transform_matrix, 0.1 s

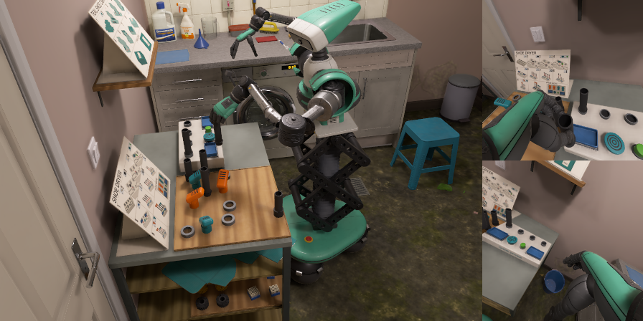R 340 -346 360, 1 20 -98, 100 0 1, 96, tips 15 -12 123, 21 106 124, 4 106 125, -13 107 122, -28 104 102. L 516 105 252, 27 -38 -88, -81 -59 1, 16, tips 15 -25 124, 15 -67 125, 7 -44 66, -10 -41 59, -21 -40 54. Base. Camera 503 1637 1118, -4 -81 -58, -99 9 -6
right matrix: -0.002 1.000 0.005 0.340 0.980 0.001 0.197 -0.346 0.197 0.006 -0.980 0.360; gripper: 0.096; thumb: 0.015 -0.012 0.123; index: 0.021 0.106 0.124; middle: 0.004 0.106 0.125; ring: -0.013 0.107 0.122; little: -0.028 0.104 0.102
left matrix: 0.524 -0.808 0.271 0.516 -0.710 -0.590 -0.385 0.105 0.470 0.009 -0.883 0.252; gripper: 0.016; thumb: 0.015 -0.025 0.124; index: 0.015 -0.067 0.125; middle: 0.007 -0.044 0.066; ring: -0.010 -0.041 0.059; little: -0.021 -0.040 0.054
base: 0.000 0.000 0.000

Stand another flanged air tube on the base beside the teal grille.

right matrix: -0.003 1.000 0.006 0.341 0.980 0.001 0.198 -0.346 0.198 0.006 -0.980 0.360
left matrix: 0.528 -0.804 0.273 0.549 -0.707 -0.594 -0.384 0.061 0.471 0.009 -0.882 0.250; gripper: 0.001; thumb: 0.015 -0.031 0.123; index: 0.015 -0.061 0.124; ring: -0.011 -0.042 0.059
